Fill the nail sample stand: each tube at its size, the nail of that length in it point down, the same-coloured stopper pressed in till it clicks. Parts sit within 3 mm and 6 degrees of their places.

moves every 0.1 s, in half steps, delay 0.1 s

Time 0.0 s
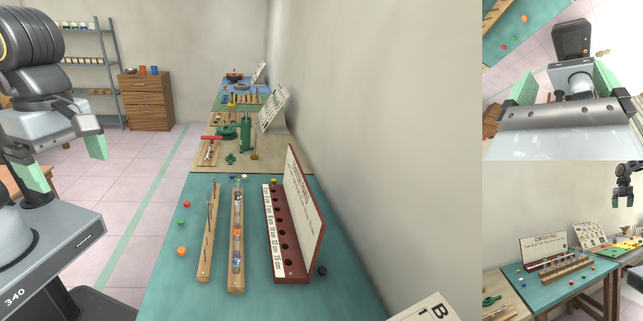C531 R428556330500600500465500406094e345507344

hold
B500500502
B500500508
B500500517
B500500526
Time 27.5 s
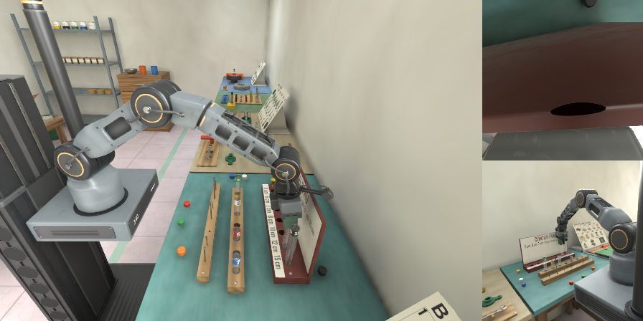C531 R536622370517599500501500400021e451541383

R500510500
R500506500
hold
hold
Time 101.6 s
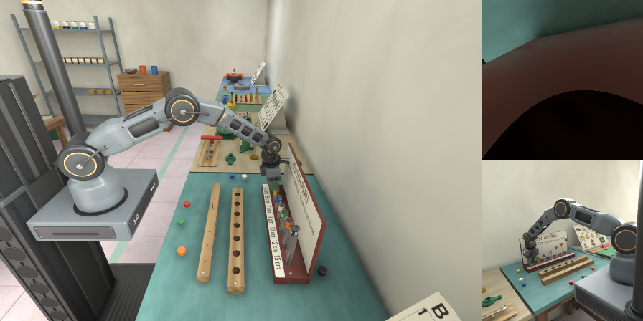C531 R535642440518598501501500400021e455553416

hold
hold
R500492500
R500476500
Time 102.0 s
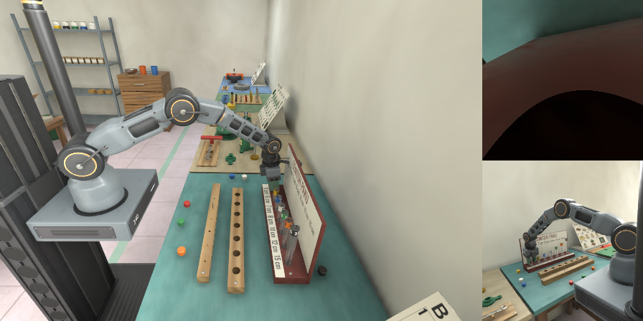C531 R535641440518598501501500400031e455553416

R494464498500500500488
R488462493
R469468485
R442480474
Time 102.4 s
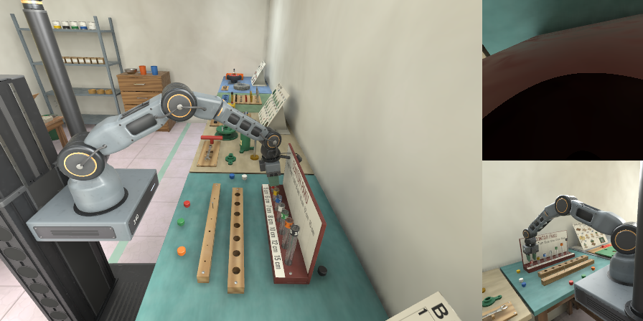C531 R534636439518598501501500400031e453548415

R420490462
R409496458
R406500454
R404502454
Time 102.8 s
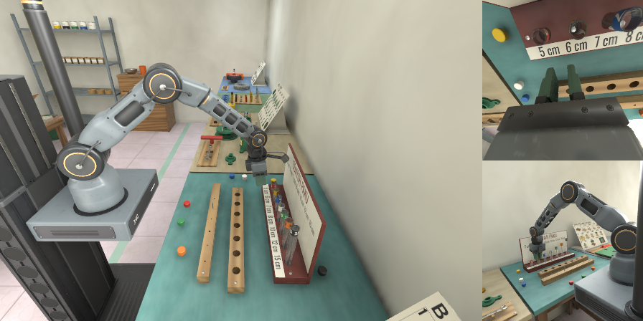C531 R518632432518598501501501400019e444534411

R405504452
R407506453
R406508454
R406510454499500502500
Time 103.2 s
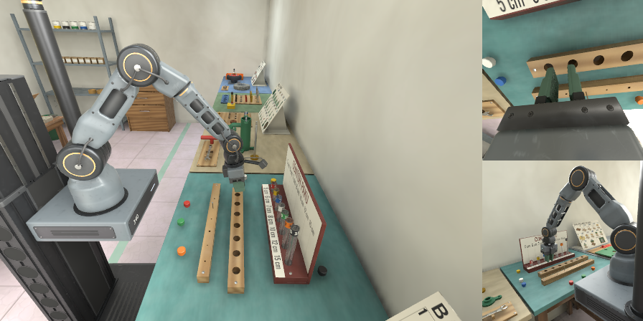C531 R498633422518598501501501400019e432522406

R412512457
R423518461
R446526473
R473534487
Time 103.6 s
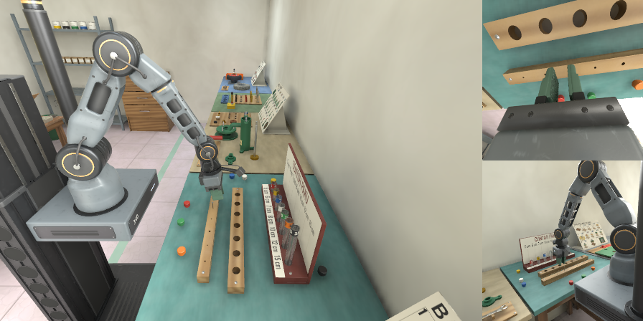C531 R479636412518598501501500400019e424516402

R491530496
R498518499
R500506500
hold
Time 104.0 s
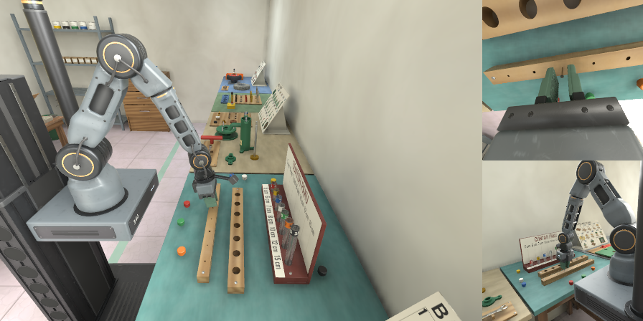C531 R475641411517598500501500400019e427518402

hold
hold
R500500500500500500481
hold
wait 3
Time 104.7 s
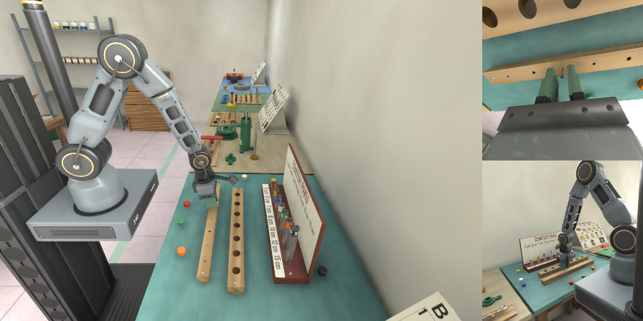C531 R475642411517598500501500400015e427518402

hold
hold
hold
R500492500
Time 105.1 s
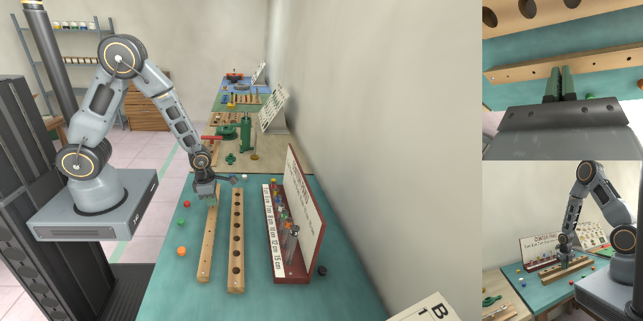C531 R475642411517598500501500400004e427518402

R500478500
R502464501
R506456502
R521460511
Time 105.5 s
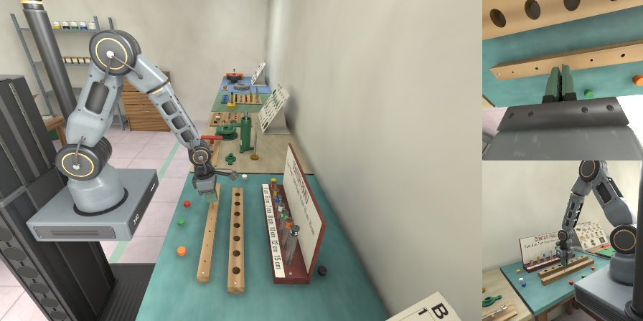C531 R475637411517598500501500400004e423516402

R545468521
R567476532
R582482538
R587486541
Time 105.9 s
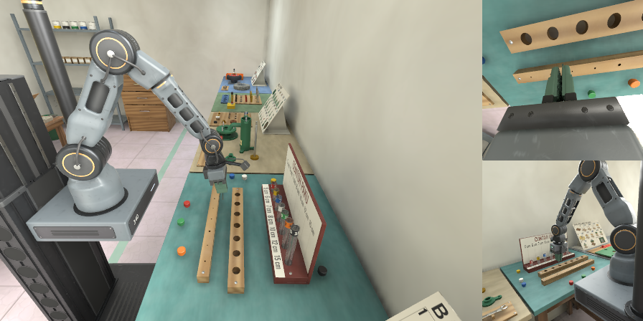C531 R487629416517599500501500400004e423516403

R589486541
R588484543
R588482543
R589482541
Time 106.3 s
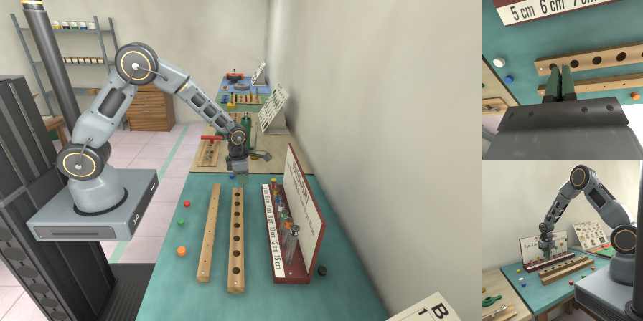C531 R506626425517599500501500400004e433523407

R589482541
R588486543
R586490542
R572496534
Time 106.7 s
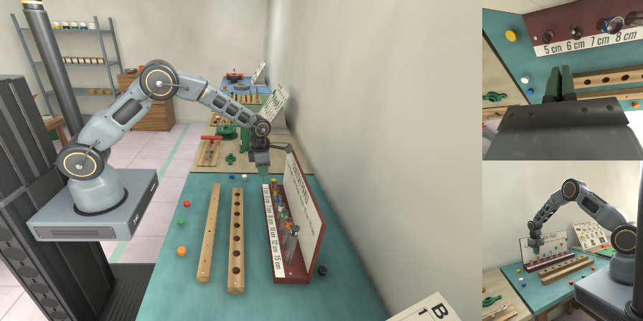C531 R525623435517599500501500400004e443533411

R551506523
R530510512
R513508505
R504504502
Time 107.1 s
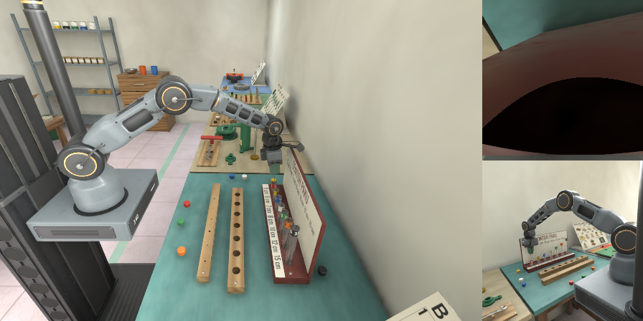C531 R535624439517599500501500400004e451544415

hold
hold
R500510500
R501522498497500501500
R502538501491500501500
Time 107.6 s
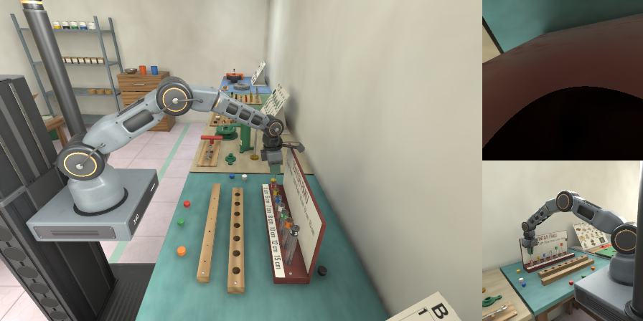C531 R535625439517598500501500400004e451545415

R500546504486500503500
R500542506486500503500
R501530503491500501500
R500514500
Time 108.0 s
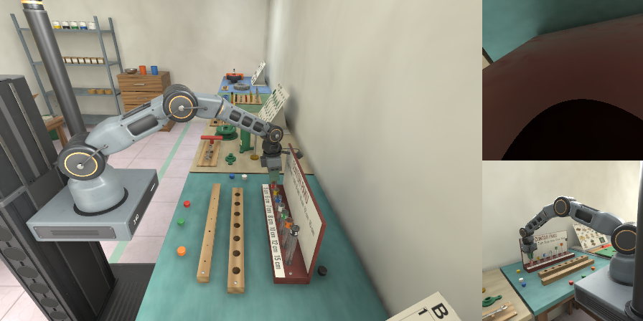C531 R535634440515598492501492400004e454552418

R500504500
hold
hold
R500500500500500500510
R500500500500500500509
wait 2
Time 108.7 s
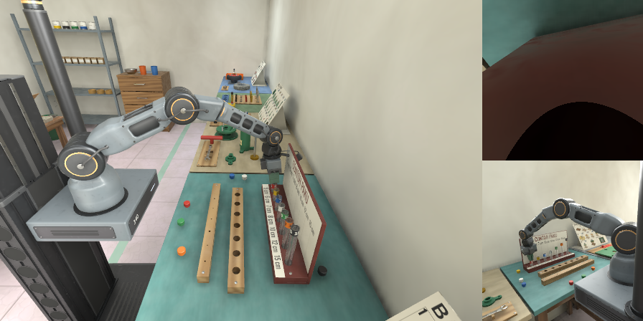C531 R535636440516598491501490400004e454553418

hold
hold
R498494506500500500526
R495486517
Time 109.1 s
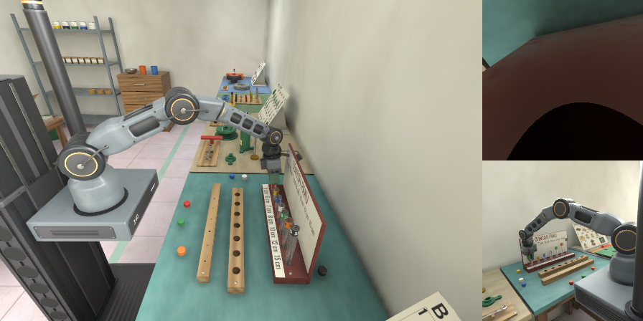C531 R535636440516598491501490400013e454553418

R494486541503500499500
R492498566507500499500
R499518580509500499500
R515538578512500498500
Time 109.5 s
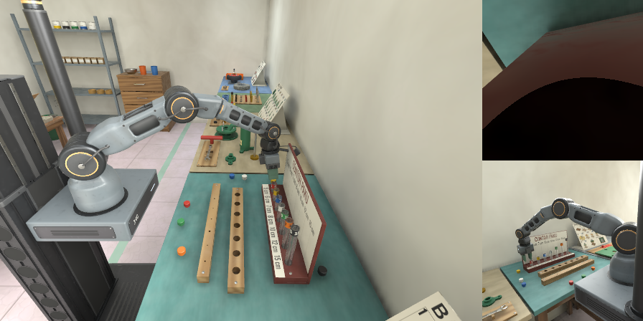C531 R534634449516598493501493400035e453553422

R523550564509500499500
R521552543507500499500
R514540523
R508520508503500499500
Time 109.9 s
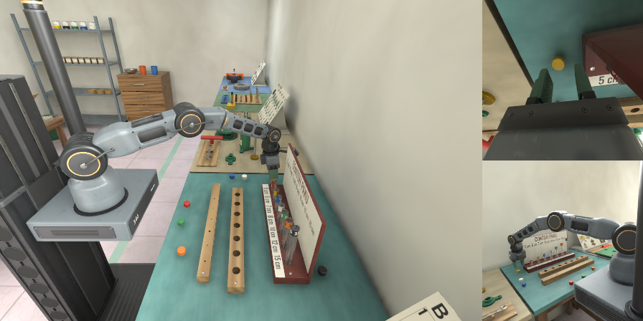C531 R537642462516599498501498400039e456569427

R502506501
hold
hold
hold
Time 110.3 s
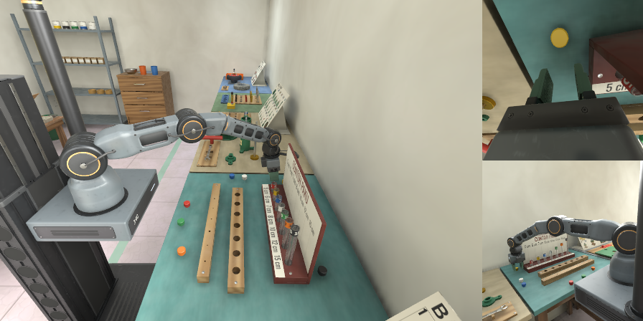C531 R538646464517599500501500400039e457573428

R503494499502500496500
R506490500501500492500
R512488498500500489500
R515494500501500487500
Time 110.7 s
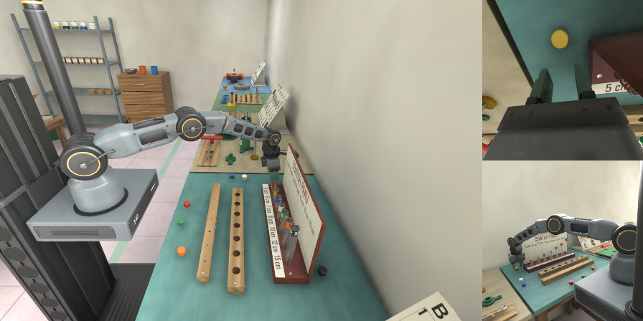C531 R539645464520598501501501400039e456570428

R516500498499500487500
R513506499501500487500
R509508499501500492500
R504504500500500496500
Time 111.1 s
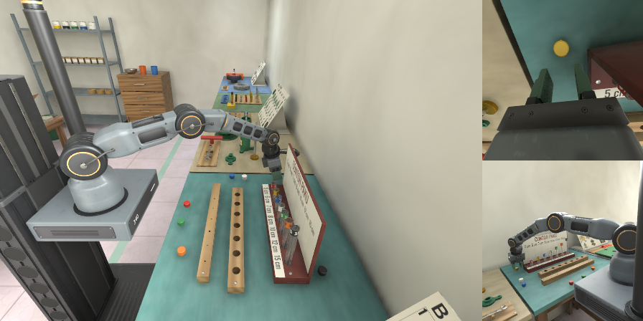C531 R542645463529596501501501400039e456569428

hold
R500500500
hold
hold
R503496499500504496500
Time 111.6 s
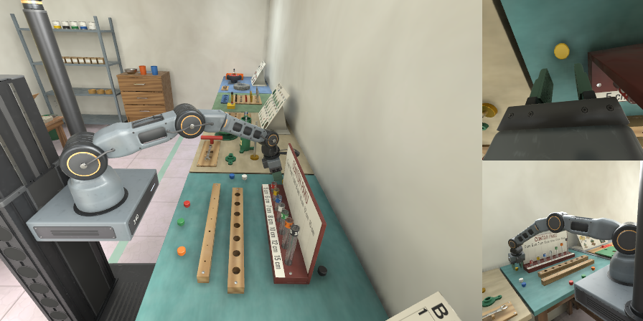C531 R543645463531595501501500400039e456569428

R504492500499506491500
R508488501500510485500
R513484499500514480500
R518486499499518476500
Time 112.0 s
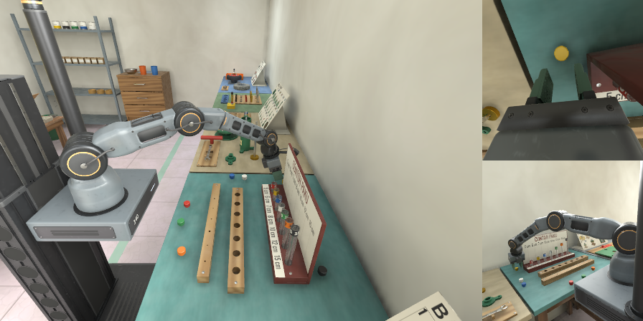C531 R544644463537593499496500400039e455566428

R522490498498518473500
R524496499496518474500
R527500498496516474500
R524508499496514479500
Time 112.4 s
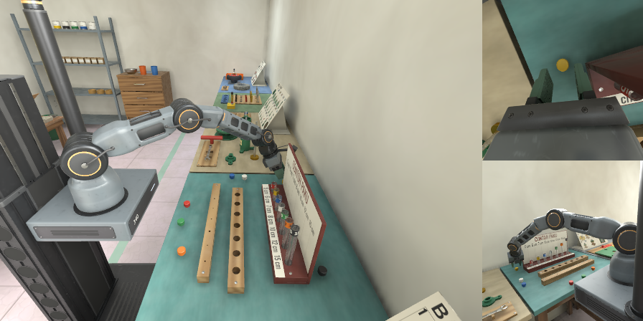C531 R548642463553584491483501401039e454565430

R518512499496512483500
R511510500
hold
R501500498
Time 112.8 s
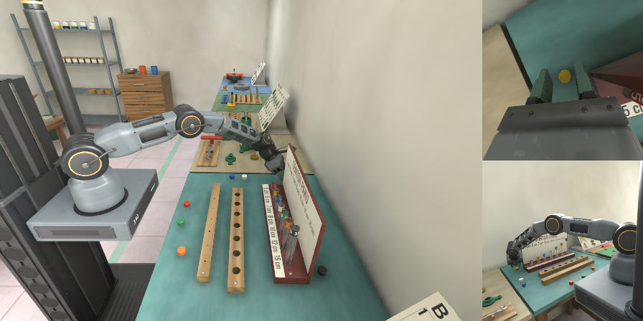C531 R552644463562577485475501403039e454571432

hold
hold
hold
R501514498501500498500
R502526496
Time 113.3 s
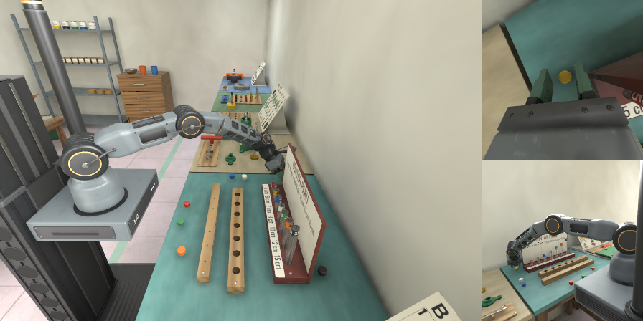C531 R553644463562577485475501403039e454571432

R500534496
R501528498
R500518500
R500506500
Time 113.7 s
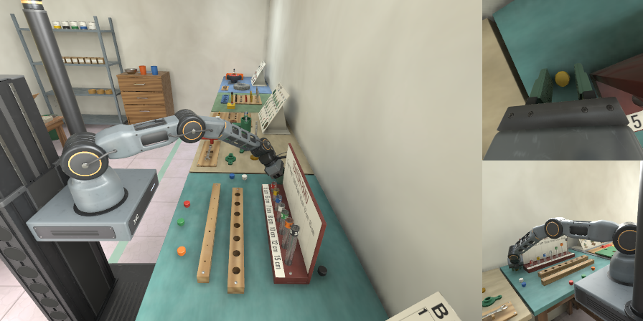C531 R553651462562577485475501403039e455575432

hold
R500500500500502500461
hold
hold
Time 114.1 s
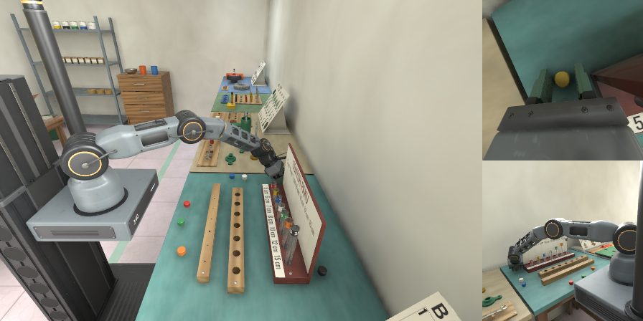C531 R553651462562577484474501403039e455576432

hold
hold
hold
hold
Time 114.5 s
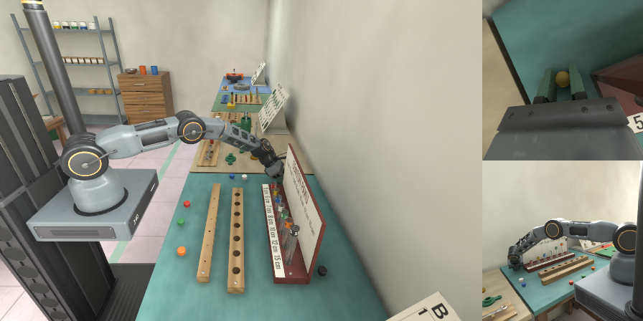C531 R553651462562577484474501403024e455576432

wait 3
R496486498
R491470496500502500500
R472452490499506502500
R452444484499510502500
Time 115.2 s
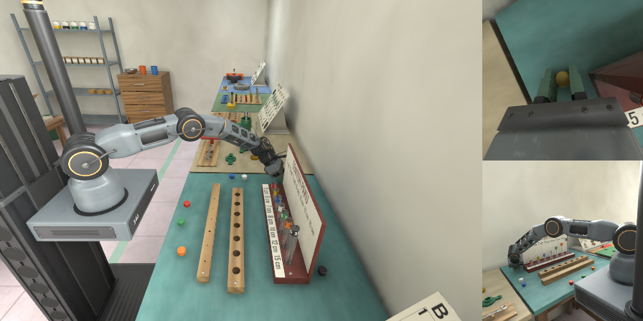C531 R552648462562576484474501403023e455572432

R445442475499514502500
R450450464501516503500
R464454446501516503500
R474456426499516502500
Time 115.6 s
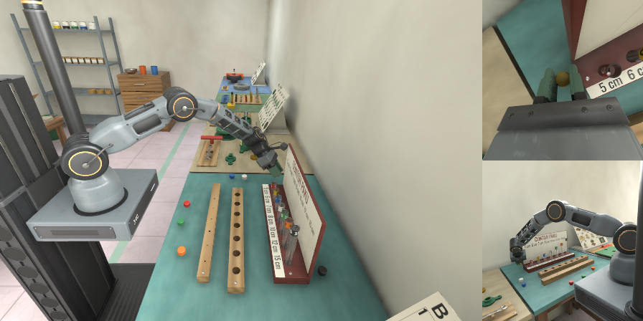C531 R541636457560577479465501406023e449554430

R484460413498514499500
R493466408498514499500
R495478407500512500500
R497492414498510499500
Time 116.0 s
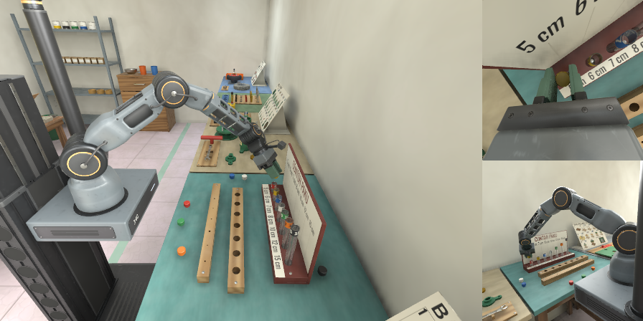C531 R537628439557577472456501410023e446542422

R498508438498508499500
R498520464
R499516487
R500508496
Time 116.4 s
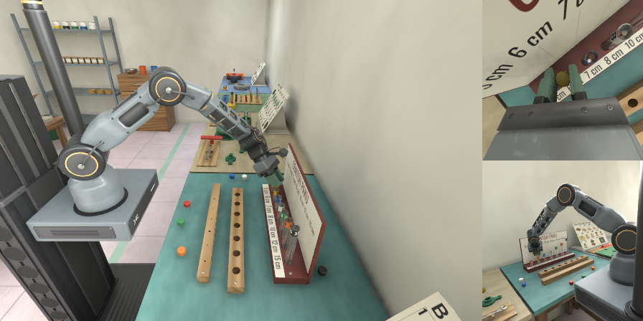C531 R537629425556577469451500413023e446539417

hold
hold
hold
R500504500
R498508499
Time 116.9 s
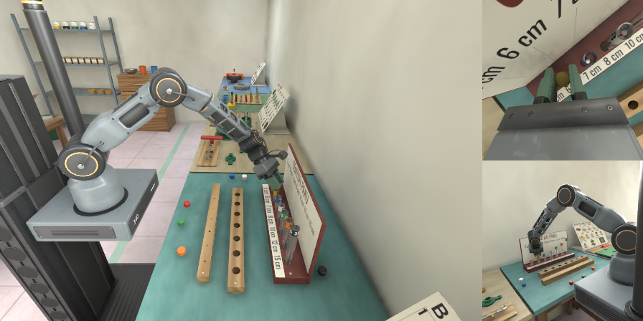C531 R537630425556577469451500413023e446539417

R499512497
R500512500
R500508500
hold
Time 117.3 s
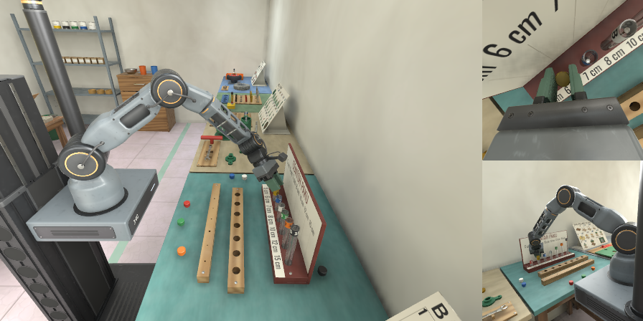C531 R537632425556577469451500413023e447540417

hold
hold
R500516500
R500528500
R498530499
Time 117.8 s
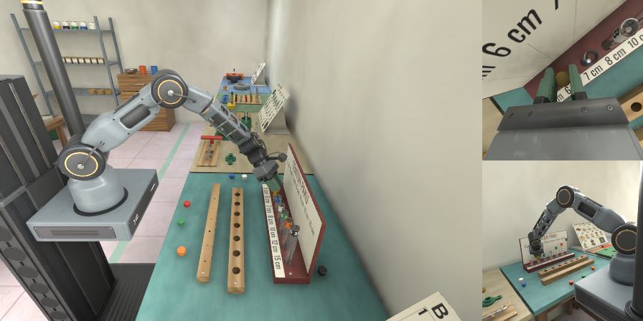C531 R537632425556577469451500413023e447541417

hold
R501528498501500503500
hold
hold
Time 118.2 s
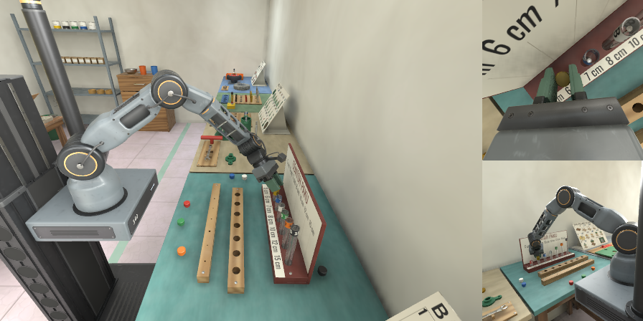C531 R537632425557575468451501413023e448541417

R501514498501500503500
R500504500500500500512
R500500500
hold
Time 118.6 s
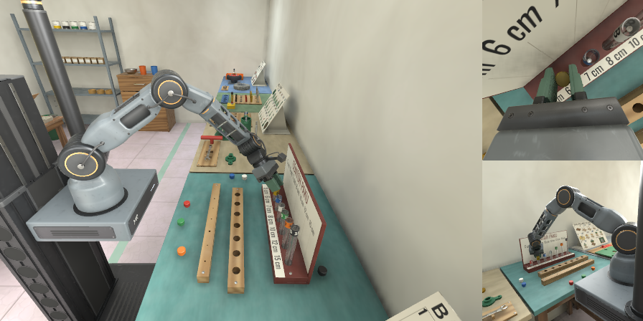C531 R537632425558575468451501413023e447541417

hold
R500496500
R500484500
R499470502500500500504
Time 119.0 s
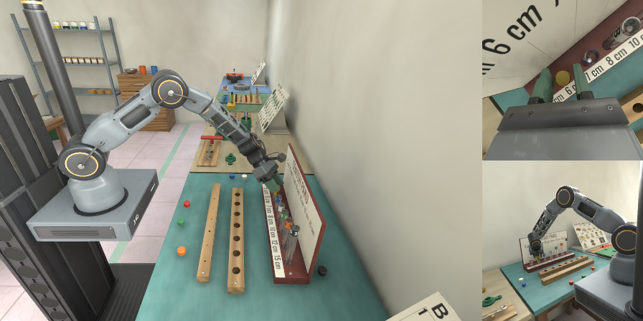C531 R537632425558575468451501413035e447541417

R494470510501498503500
R483480525504494506500
R467498549506488511500
R454516570508482516500
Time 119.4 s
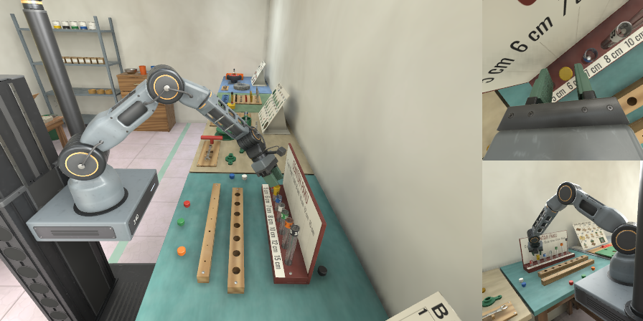C531 R535627428557577471453501412039e444537417

R450524574509476521500
R451526571509474525500
R455526566509476525500
R456526564507476525500
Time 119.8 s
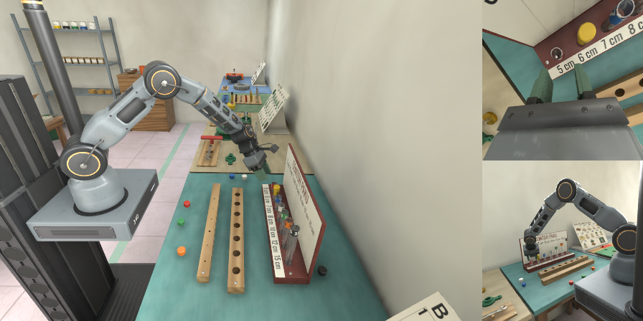C531 R526630441550585482465501406039e441535421

R454528563506474526500
R453528565504474526500
R451530571504474526500
R449534570502476527500
